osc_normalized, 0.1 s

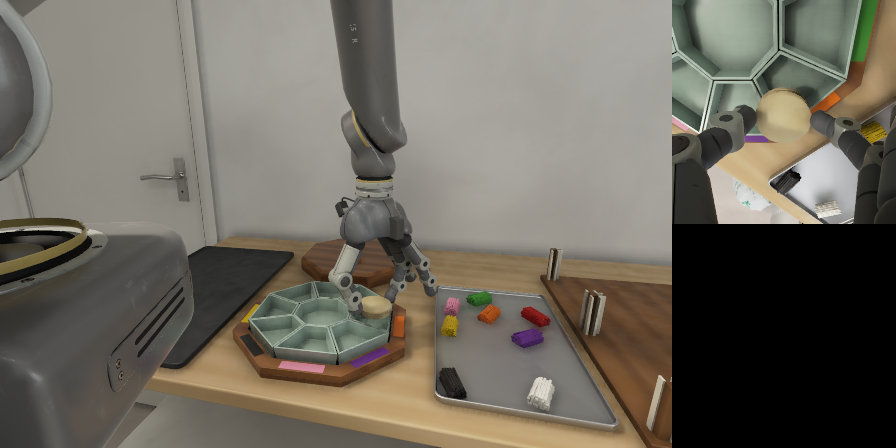R 419 -292 901, 1 -1 -100, 50 -87 1, 51, tips 0 -38 176, 30 109 170, 0 36 177, -30 103 172. Base. Camera -155 -222 1193, 96 -1 -27, -2 -100 -2

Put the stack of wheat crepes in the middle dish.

[0.050, 0.121, -0.007, 0.003, 0.003, 0.155, 0.53, 0.000, 0.000, 0.000, 0.000, 0.000, 0.000, 0.000, 0.000, 0.000, 0.000, 0.000, 0.000, 0.000, 0.000, 0.000]
